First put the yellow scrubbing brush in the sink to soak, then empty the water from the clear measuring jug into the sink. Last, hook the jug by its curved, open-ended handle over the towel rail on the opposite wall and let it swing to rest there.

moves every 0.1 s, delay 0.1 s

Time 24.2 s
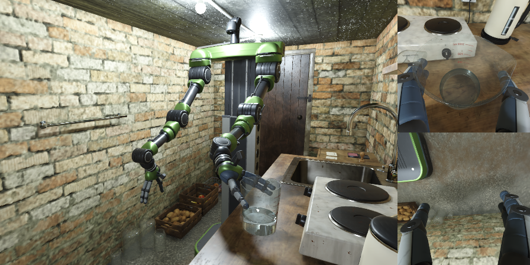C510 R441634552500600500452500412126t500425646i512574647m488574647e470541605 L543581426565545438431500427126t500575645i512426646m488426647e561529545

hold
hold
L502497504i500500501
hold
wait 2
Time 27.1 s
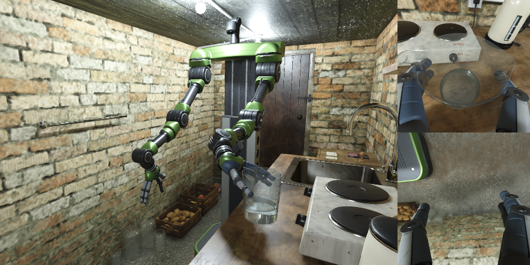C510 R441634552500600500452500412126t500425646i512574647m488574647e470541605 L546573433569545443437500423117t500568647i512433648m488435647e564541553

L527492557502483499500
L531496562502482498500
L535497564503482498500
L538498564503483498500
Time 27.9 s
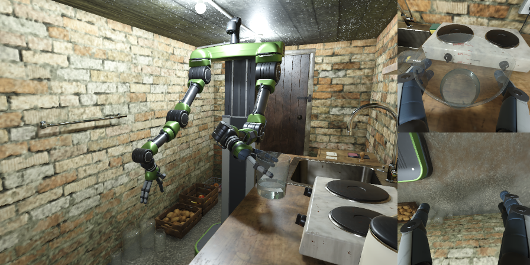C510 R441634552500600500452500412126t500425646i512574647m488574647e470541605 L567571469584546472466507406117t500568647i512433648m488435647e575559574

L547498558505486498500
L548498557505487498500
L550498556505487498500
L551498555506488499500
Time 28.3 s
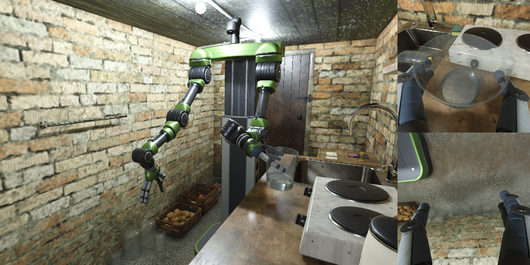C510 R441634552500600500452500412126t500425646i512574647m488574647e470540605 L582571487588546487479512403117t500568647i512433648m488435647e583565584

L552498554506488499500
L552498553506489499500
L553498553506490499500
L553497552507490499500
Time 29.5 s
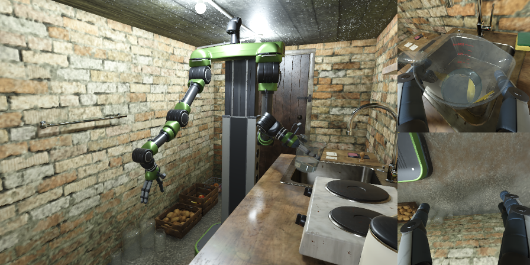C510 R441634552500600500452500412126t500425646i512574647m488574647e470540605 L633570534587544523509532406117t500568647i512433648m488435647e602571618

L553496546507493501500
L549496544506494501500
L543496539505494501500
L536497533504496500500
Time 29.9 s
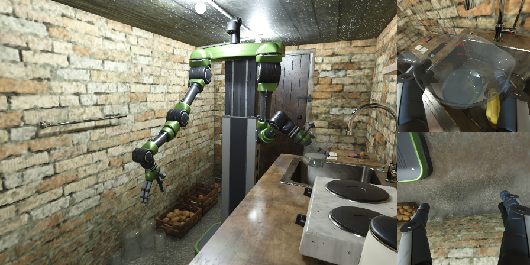C510 R441634552500600500452500412126t500425646i512574647m488574647e470540605 L650569548584543532515538409117t500568647i512433648m488435647e600570628

L528497526504497500500m500526503
L520498519503498500500
L512498513
L506498507501499500500
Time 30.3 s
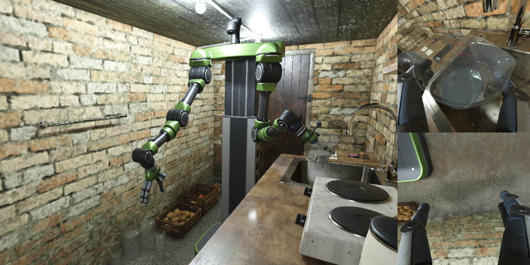C510 R441634552500600500452500412126t500425646i512574647m488574647e470540605 L659569556583542537518542411117t500568647i512433648m488435647e598569632

hold
hold
L500499501
hold
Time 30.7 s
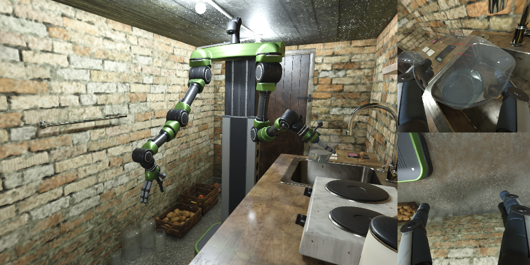C510 R441634552500600500452500412126t500425646i512574647m488574647e470540605 L660569557583542537519542411117t500568647i512433648m488435647e597569632

L500499501
hold
hold
L499500500
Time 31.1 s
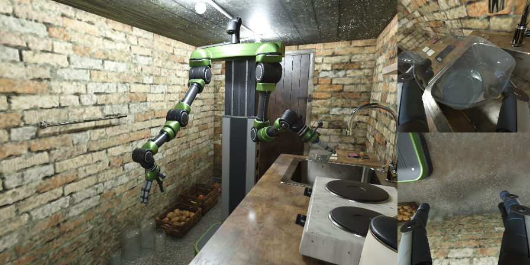C510 R441634552500600500452500412126t500425646i512574647m488574647e470540605 L660569557583542537519542411117t500568647i512433648m488435647e597569632

hold
hold
hold
hold
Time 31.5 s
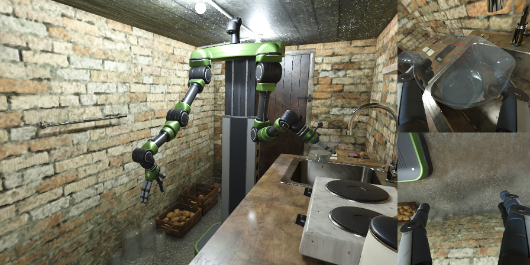C510 R441634552500600500452500412126t500425646i512574647m488574647e470540605 L660569557583542537519542411117t500568647i512433648m488435647e597569632

L500500500502500500500
L500502499504500500500
L501506499509500501500
L502511498513501501500
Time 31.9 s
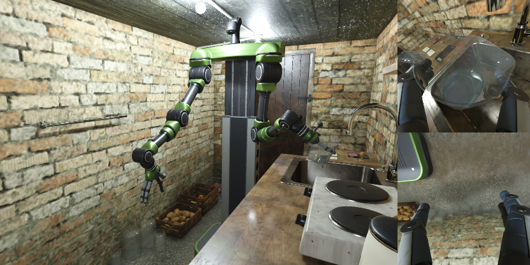C510 R441634552500600500452500412126t500425646i512574647m488574647e470540605 L660569557583541538519543412117t500568647i512433648m488435647e597569631

L503516499518502503500
L503520499521504504500
L504523499524505505500
L504523499524506504500
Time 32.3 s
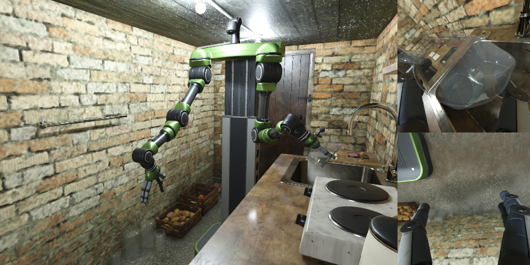C510 R441634552500600500452500412126t500425646i512574647m488574647e470540605 L660575556583536543515560421117t500568646i512434648m488435647e598570627

L504523498524506504500
L503522498523505504500
L503521497521505504500
L503519497519504503500
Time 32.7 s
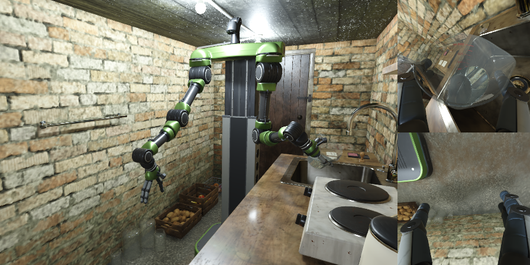C510 R441634552500600500452500412126t500425646i512574647m488574647e470540605 L662582555584527546509578438117t500569646i512434648m488435647e599570623

L503517497517504502500
L502515497516504502500i500518504
L502513497515504502500
L502510496515504502500
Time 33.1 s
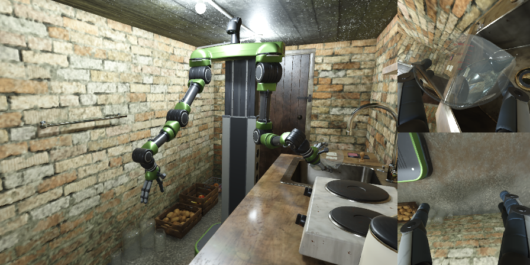C510 R441634552500600500452500412126t500425646i512574647m488574647e470540605 L663588554586520547504589454117t500569646i512434648m488436647e599571620

L502506496514504501500
L502502496514504501500
L502498495514504501500
L502495495515504501500
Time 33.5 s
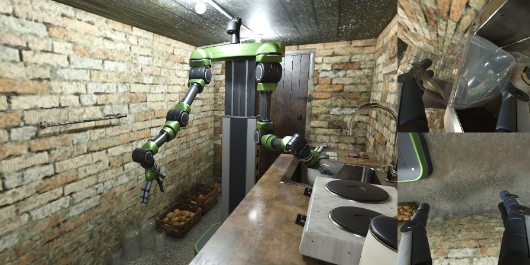C510 R441634552500600500452500412126t500425646i512574647m488574647e470540605 L663590552588514546502595468117t500569646i512434648m488436647e600571617

L502494495515505500500
L502493495515505500500
L502493494514505500500
L502493494514505500500
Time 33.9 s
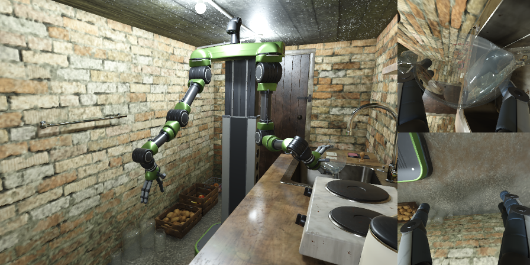C510 R441634552500600500452500412126t500425646i512574647m488574647e470540605 L664588550590507543500599483117t500569646i512434648m488435647e600571614

L502494494514505500500
L501494494515505499500
L501494494515504499500
L501494493515505499500
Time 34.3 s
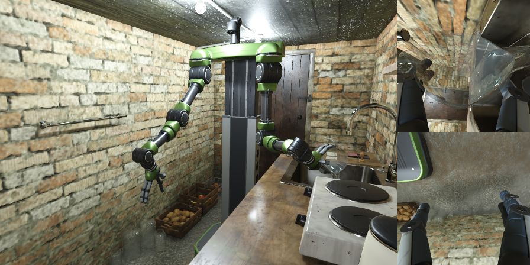C510 R441634552500600500452500412126t500425646i512574647m488574647e470540605 L665587548592502539500600496117t500569646i512434648m488435647e600571612

L501495493515505499500
L501496492516505499500
L500496491517506498500
L500496490518506498500
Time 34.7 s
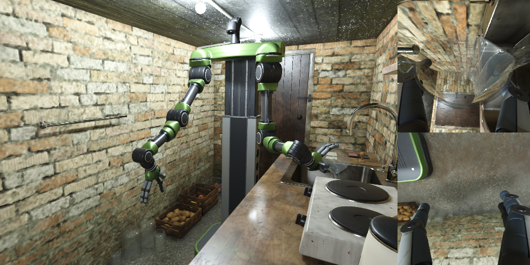C510 R441634552500600500452500412126t500425646i512574647m488574647e470540605 L665585545594493533502599515117t500569646i512434648m488435647e601571609

L499496490517506497500
L499497491516505497500
L499498494512504498500
L499498496509503499500
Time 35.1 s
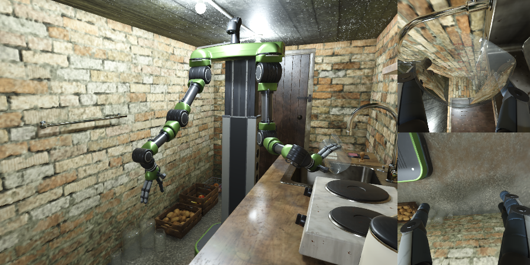C510 R441634552500600500452500412126t500425646i512574647m488574647e470540605 L665584541596485525506594532117t500569646i512434648m488435647e601571607

hold
hold
hold
hold
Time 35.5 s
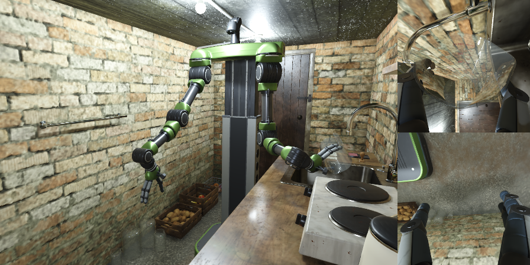C510 R441634552500600500452500412126t500425646i512574647m488574647e470540605 L665584540596483522508592538117t500569646i512434648m488435647e601571607

hold
hold
hold
hold
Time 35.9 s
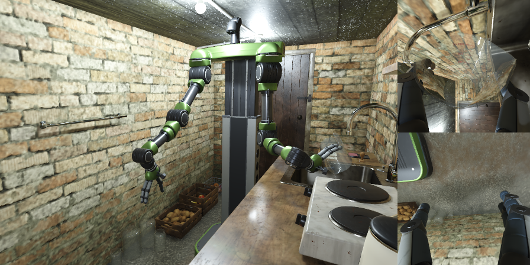C510 R441634552500600500452500412126t500425646i512574647m488574647e470540605 L664584540596483522508592538117t500569646i512434648m488435647e601571607

hold
L500498501
L501493502499500499500
L500486501497500499500
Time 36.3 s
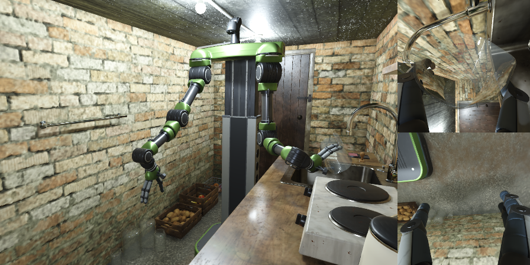C510 R441634552500600500452500412126t500425646i512574647m488574647e470540605 L665583540596483522508592538117t500569646i512434648m488435647e601571607

L498478499493502498500
L493471495490505496500
L487470489487510492500
L480472482484515488500
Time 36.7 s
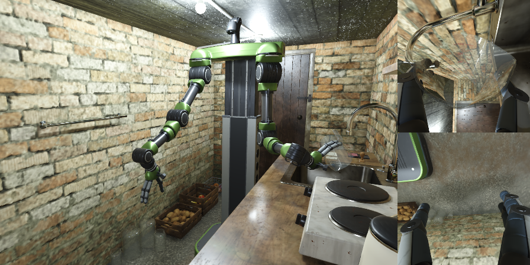C510 R441634552500600500452500412126t500425646i512574647m488574647e470540605 L664577539596482521511595531117t500569646i512434648m488435647e601571609

L473477477482519486500
L467481472481522485500
L463484471481525486500
L460486471481526487500m500527503
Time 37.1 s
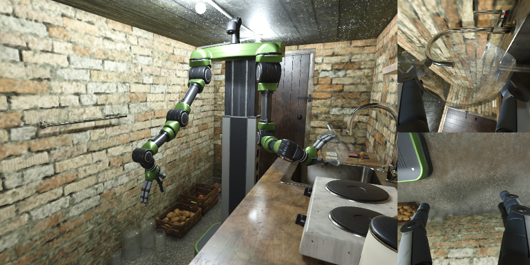C510 R441634552500600500452500412126t500425646i512574647m488574647e470540605 L655570531596471507528596508117t500569646i512434648m488435647e601571614

L457487471481527489500
L455488472480528490500
L453488472480529492500
L451489472481530494500
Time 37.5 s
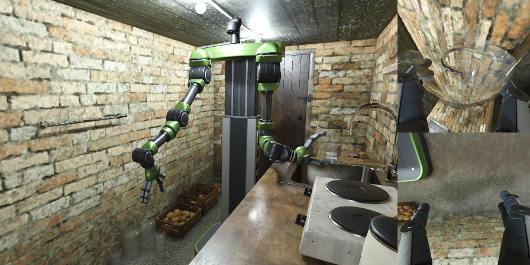C510 R441634552500600500452500412126t500425646i512574647m488574647e470540605 L642566522590459487537590478117t500569646i512434648m488435647e602571618

L448489474482530496500
L446490475482531497500
L443491478483531499500
L441493479484532500500
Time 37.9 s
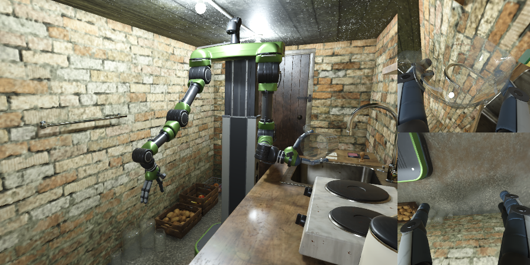C510 R441634552500600500452500412126t500425646i512574647m488574647e470540605 L627563514583452471531583453117t500569646i512434648m488435647e603571621

L439494481485532502500
L437495482486533503500
L435496484488533504500
L433497486489533505500
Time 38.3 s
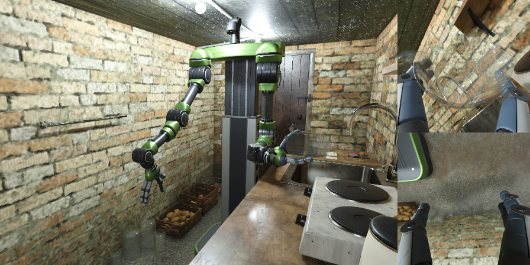C510 R441634552500600500452500412126t500425646i512574647m488574647e470540605 L606561506569446451506572431117t500569646i512434648m488435647e606570623

L431498489491534506500
L429499492492534507500
L427501495494534507500
L425502498495534507500
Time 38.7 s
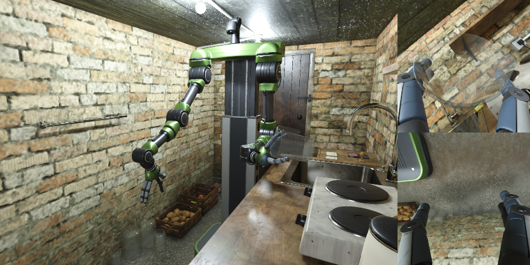C510 R441634552500600500452500412126t500425646i512574647m488574647e470540605 L583560502552445435476564427117t500569646i512434648m488435647e608570623

L424503500497535508500
L423504503498535508500
L424506506500534508500i500517504
L425507510502533507500
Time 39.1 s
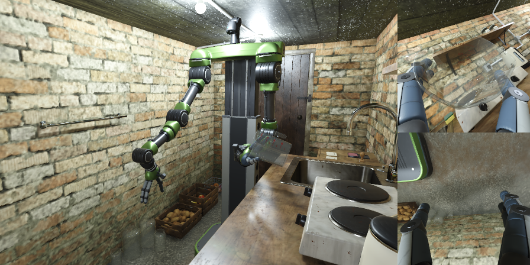C510 R441634552500600500452500412126t500425646i512574647m488574647e470540605 L559561502530446421445558439117t500568646i512433648m488435647e609570621

L428508512503532506500
L431508514504530506500
L435509515505528505500
L437509516506527505500
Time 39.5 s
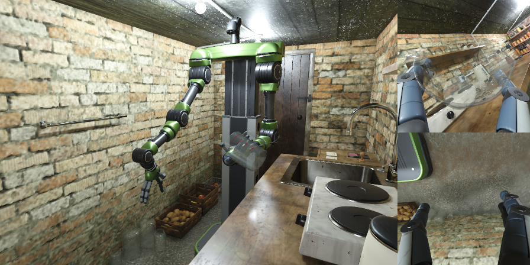C510 R441634552500600500452500412126t500425646i512574647m488574647e470540605 L536564506506450413424554463117t500568646i512433648m488435647e608570619

R500501501498501499500 L440510518506526504500
R500503500495503498500 L441510519507525504500
R499507500490506496500 L443510521507525503500
R497509499486509494500 L444511523508524502500
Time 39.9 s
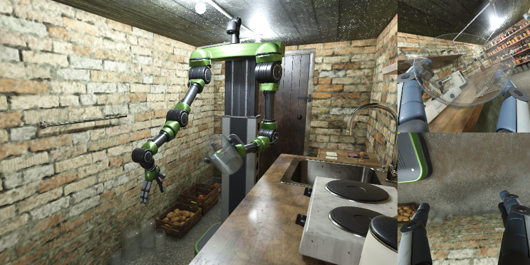C510 R441634552501600499451499413126t500425646i512574647m488574647e470541605 L519567511487456411416552486117t500568646i512433648m488435647e607571618

R496510500482511492500 L447511524508523501500
R494508500479513491500 L450511524508522501500
R493506501477514490500 L451511525509522501500
R491501503475515490500 L450512527510522500500
